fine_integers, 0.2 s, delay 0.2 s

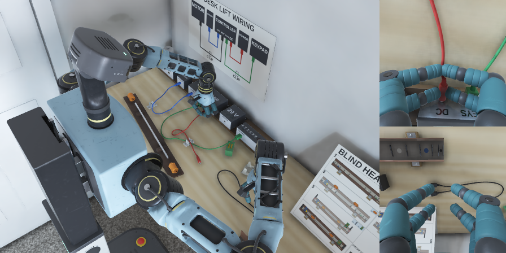R 355 -319 194, 0 0 -100, 0 100 0, 23, tips 19 -20 131, 19 20 131, -19 20 131, -19 -20 131. L 566 205 22, -6 0 -100, -8 100 0, 0, tips 19 4 108, 19 -6 108, -19 -10 106, -19 11 107. Base. Camera -169 -679 1142, 42 55 -72, 80 -60 0
35476,-31887,19371,-31,31406,60,2341,1859,-1979,13118,1857,1982,13111,-1857,1995,13141,-1857,-2020,13099,56597,20457,2202,1282,-30762,-12,0,1858,447,10818,1857,-627,10787,-1857,-978,10635,-1857,1070,10695,0,0,0

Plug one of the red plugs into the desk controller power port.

35541,-31884,19350,-33,31418,51,2327,1859,-1928,13126,1857,1998,13160,-1857,2027,13132,-1857,-2088,13108,57608,20488,2179,1266,-30729,16,48,1859,-605,9892,1857,922,9379,-1857,305,9609,-1857,-353,9560,12,23,1
